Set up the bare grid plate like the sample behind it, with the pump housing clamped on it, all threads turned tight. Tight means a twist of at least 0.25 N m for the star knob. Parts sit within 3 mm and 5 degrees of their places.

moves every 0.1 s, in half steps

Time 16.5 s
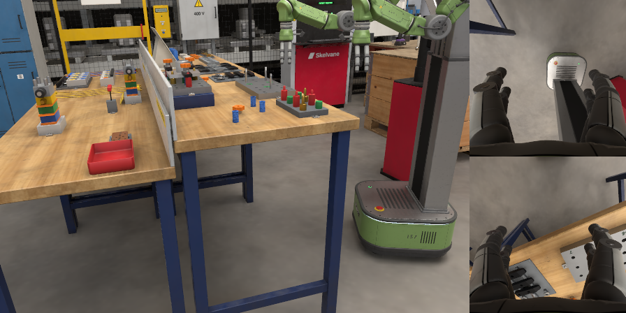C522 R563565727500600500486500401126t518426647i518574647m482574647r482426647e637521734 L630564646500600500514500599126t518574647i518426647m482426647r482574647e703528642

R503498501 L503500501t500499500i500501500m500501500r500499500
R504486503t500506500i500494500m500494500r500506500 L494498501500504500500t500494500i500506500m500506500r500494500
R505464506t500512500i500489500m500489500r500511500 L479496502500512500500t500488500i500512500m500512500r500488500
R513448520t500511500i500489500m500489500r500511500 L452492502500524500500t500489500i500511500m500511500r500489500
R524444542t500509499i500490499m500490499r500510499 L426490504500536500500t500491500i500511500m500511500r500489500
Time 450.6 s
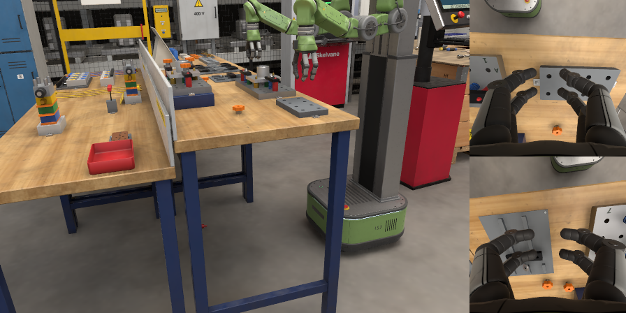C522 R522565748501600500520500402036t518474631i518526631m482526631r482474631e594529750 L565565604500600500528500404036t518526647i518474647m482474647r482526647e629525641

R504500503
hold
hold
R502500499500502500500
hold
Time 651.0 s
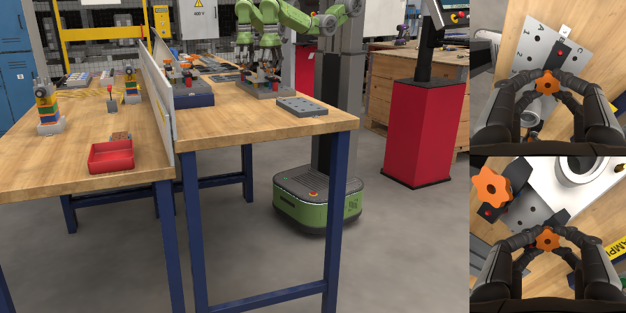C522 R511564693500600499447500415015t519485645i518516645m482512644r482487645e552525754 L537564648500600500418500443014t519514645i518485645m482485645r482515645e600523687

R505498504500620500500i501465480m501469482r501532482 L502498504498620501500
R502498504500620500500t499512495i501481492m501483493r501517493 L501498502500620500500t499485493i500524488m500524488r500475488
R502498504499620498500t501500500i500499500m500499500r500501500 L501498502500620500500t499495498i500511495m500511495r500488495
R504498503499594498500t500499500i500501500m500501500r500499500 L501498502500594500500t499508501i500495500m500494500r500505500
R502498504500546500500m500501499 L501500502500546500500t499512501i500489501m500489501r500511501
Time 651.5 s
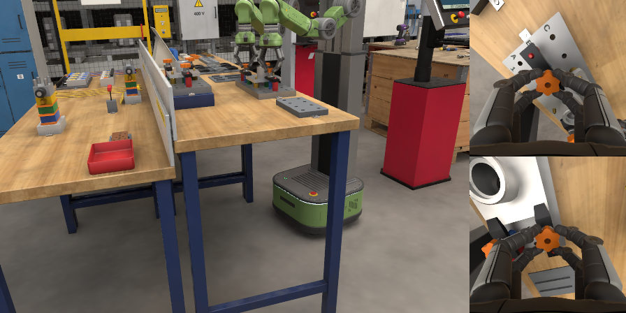C522 R511564693500600499400500503020t520483646i518519646m482515645r482485646e551527754 L537564648500600500409500542017t519517645i518483645m482484645r482517646e599527687

R502498504500512500500t499499499i500500499m500501499r500499499 L501500502500512500500t499512501i500488501m500488501r500512501
Rt500498499i500501499m500502499r500498499 Li500490501m500489501r500511501
Rt499492500i500507500m500510501r500491500 Lt500502501i500496501m500495501r500504501
Rt499490501i500509501m500513502r500488501 Lt500499500i500500501m500500501r500500501
Rt499491501i500509501m500513502r500489501 Li500502500m500502500r500498500
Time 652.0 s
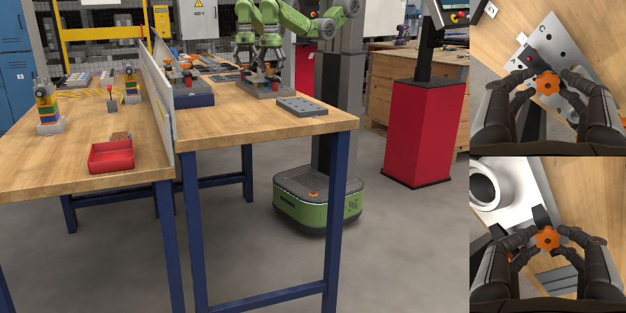C522 R511564693500600500400500508033t519475645i518524646m482523645r482477645e551528754 L537564648500600500412500547040t518528647i518472647m482472647r482528647e599527686

R501500502t499498501i500504501m500505501r500496501 Lt500499500
Ri500500501m500500501
Ri500498500m500498500 L499498503
hold
hold
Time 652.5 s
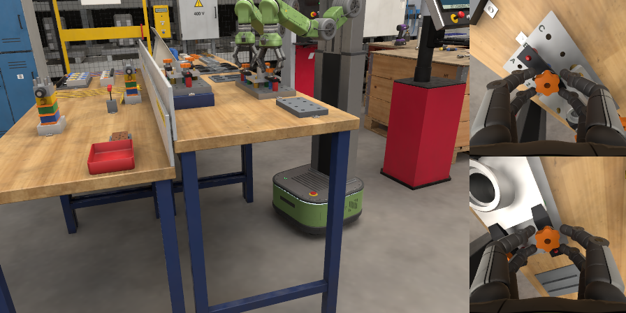C522 R511564693500600500400500508038t518473646i518527646m482527647r482473646e551528754 L536564648500600500412500547037t518527647i518473647m482473647r482527647e598527686

hold
R502498504500452500500 L502498504500452500500
R501498502500404500500 L502498504500404500500
R501498502500384500500 L501498502500384500500
R502498504501382502500 L501498502500382500500
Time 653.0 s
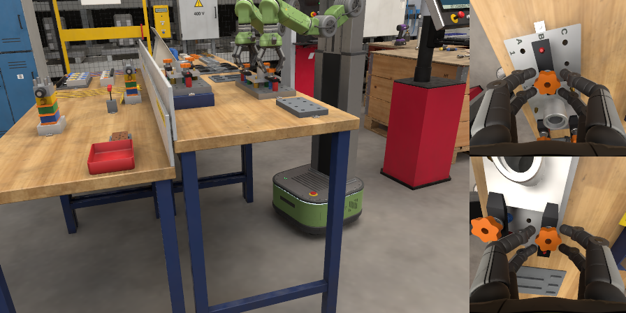C522 R511564693500600500417500445038t518473646i518527646m482527646r482473646e551526754 L536564648500600500402500482037t518527647i518473647m482473647r482527647e599524687

R501498502500382500500 L501498502498382501500
R501498502500382500500 L501498502498382501500
R501498502500382500500e503476505 L504498503501382502500e501490502
R501500502500382500500 L502498504501382502500
R501498502500382500500 L501498502500382500500
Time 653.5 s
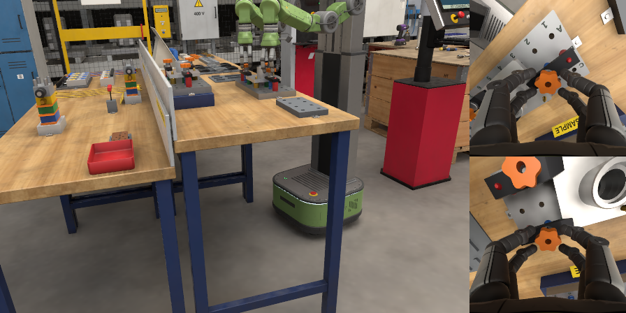C522 R511564693500600500511500401038t518473646i518527646m482527646r482473646e552520755 L536564648499600500471500404037t518527647i518473647m482473647r482527647e601520688

R502500504500382500500 L501500502500382500500
R501498502498382501500 L501498502501382502500
R501500502500382500500 L502500504501382502500
R501498502500382500500 L501498502500382500500
R501498502500384500500 L501498502500384500500
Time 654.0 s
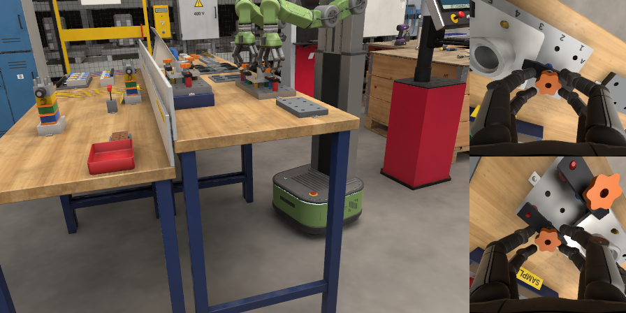C522 R511564693500600500593500464038t518473646i518527646m482527646r482473646e553516756 L536564648500600499571500430037t518527647i518473647m482473647r482527647e602514689

R502498504500382500500e500492500 L501498502501384502500e500488500
R502498504500382500500e499502498 L503498501501382502500e499500498
R501498502498382501500 L501498502500382500500
R501498502498382501500 L501498502500382500500e496500497
R501498502500382500500 L501498502501382502500
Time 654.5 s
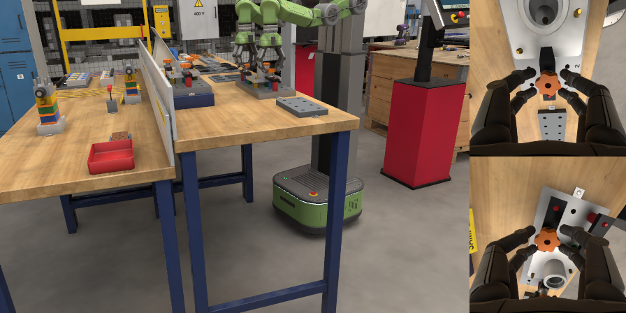C522 R511564693500600500575500566038t518473646i518527646m482527646r482473646e553514757 L536564648500600499595500530037t518527647i518473647m482473647r482527647e602512689

R501500502500382500500 L501498502501382502500e499502498
R501500502500382500500e500492500 L504498503500382500500e497508499
R502498504498382501500t500502500i500498500m500498500r500502500 L502498504500382500500t500497500i500503500m500503500r500497500
R503498501498382501500t500508500i500492500m500492500r500508500 L501500502501382502500t500492500i500508500m500508500r500491500e499500498
R501498502500390500500t500511500i500489500m500489500r500511500 L501498502501390502500t500496500i500503500m500503500r500497500
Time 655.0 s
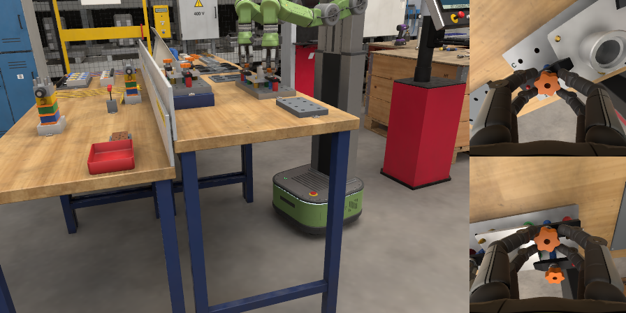C522 R511564693500600500476500597028t518478646i518522646m482522647r482477646e553510757 L536564648499600500517500598028t518521647i518478647m482478647r482522647e602512689

R502500504500432500500t500503499i500495499m500495499r500505499e500476500 L501498502500430500500t500491497i500514496m500514496r500486496e500496500
R501498502500476500500t500511496i500481493m500482493r500519493 Lt500481492i500528488m500529487r500472487
Rt500522489i500468483m500469483r500533483 L502498504t500474487i500537480m500538479r500463479
Rt500528485i500461476m500462476r500540476 Lt500482492i500526487m500529486r500472486
R502496504498500501500t500520490i500471484m500471484r500531484 Lm500527487
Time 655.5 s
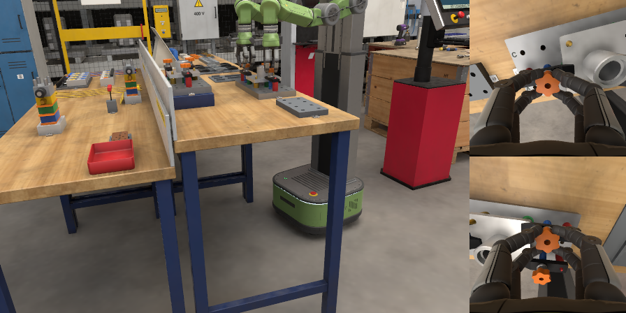C522 R511564693500600500457500590013t519485644i518514644m482514644r482484645e553507757 L536564648500600500497500600012t519514644i518486644m482484645r482516645e602512689

Rt499518492i500473487m500474487r500528486 L502496504t499485493
Rt499520491i500471485m500472486r500530485 Lt499482491i500529484m500531483r500470483
Rt499518492i500473487m500474487r500528486 Lt499479489i500532481m500534480r500466480
Lt499485493i500525487m500527487r500473487
R502494504t499521489i500469483m500470483r500532483
Rt499524488i500466480m500467481r500535480
Rt499526486i500463477m500464478r500538477
hold
Rt499525486i500464478m500465479r500537478
Rt498524487i500465479m500466480r500536479
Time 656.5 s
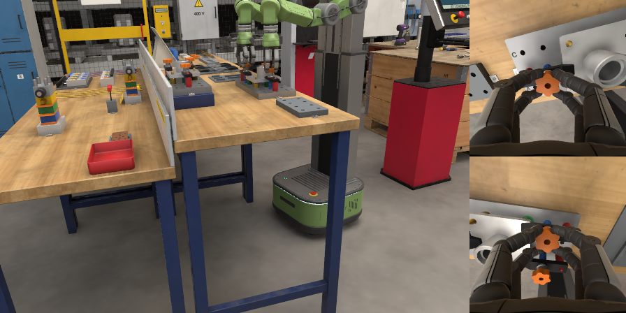C522 R511564693500600500457500590013t520486645i518514645m482513644r482485645e554507757 L536564648500600500497500600012t519514644i518486644m482484645r482516645e602512689

R502494504500526500500t498523488i500466480m500467481r500535480 L502496504500526500500
R502494504500572500500 L502496504500572500500
R502494504500606500500i501467481m501468481r501534481 L502496504500606500500
R502494504500618500500t499520490i501470484m501471484r501531484e496508497 L502496504498616501500t499483492i500527486m500529485r500471485e494524496
R502494504500618500500t499522488i501467481m501468482r501534481 L502496504498618501500t499480490i500530483m500532482r500467482
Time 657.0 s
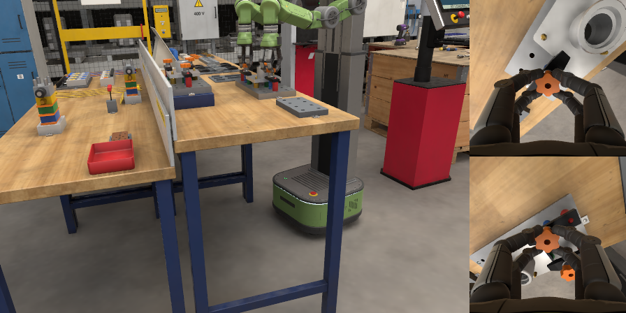C522 R511564693500600500533500594013t519486645i518514645m482513644r482484645e553510757 L536564648499600500568501573012t519514644i518486644m482484645r482516645e602515689

R500494504500618500500i501467481m501468482r501534481 L502496504500618500500t499478487i500534479m500536478r500464478
R500494504500618500500i501468482m501469482r501534481 L502496504499618498500t499477487i500535478m500537477r500463477
R500494504501620502500i501468482m501469482r501534481 L502496504499618498500m500537477
R500494504501618502500 L502496504500618500500
R500494504500618500500 L502496504500618500500
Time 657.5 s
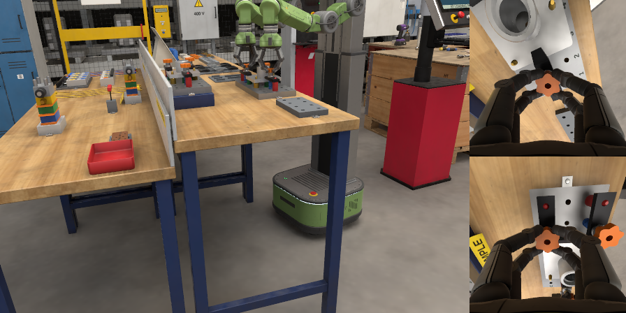C522 R511564693500600500599500514013t520486645i518514645m482513645r482485645e553515756 L536564648499600500596501473011t519513644i518486644m482485644r482515645e601520688

R501494506500618500500t498522489i501468482m501469482r501533481 L502496504498618501500
R501494506500618500500 L501496502498618501500
R501494506500618500500 L501496502500618500500
R501494506500618500500i501468482m501469483r501533482 L501496502499618498500e495500498
R501494506500618500500i501468482m501469483r501532482 L501496502497616499500
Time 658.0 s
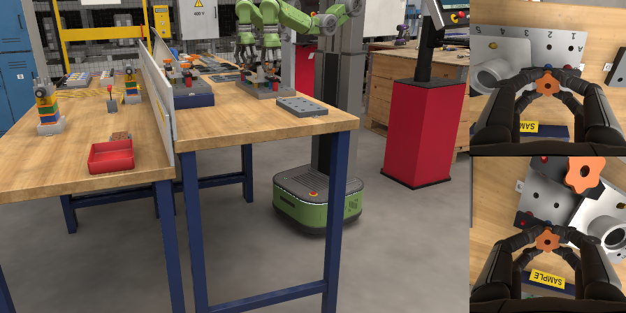C522 R511564692500600500559500419013t519486645i518515645m482514645r482485645e552521755 L537564648500600500521500402011t519513644i518486644m482485644r482515645e600523687

R501494506500618500500t499521489i501468482m501469482r501532482 L499496503498616501500e497498499
R501494506500620500500i501469483m501469483r501531483 L499496503500618500500
R501494506500620500500t499520490i501469484m501470484r501530484e495508494 L499496503500618500500e496496497
R501494506500618500500i501470484m501470484r501530484 L499496503498618501500
R503494505499618498500t498519490i501470484m501471484r501529484e495500496 L500496504498618501500e497502499
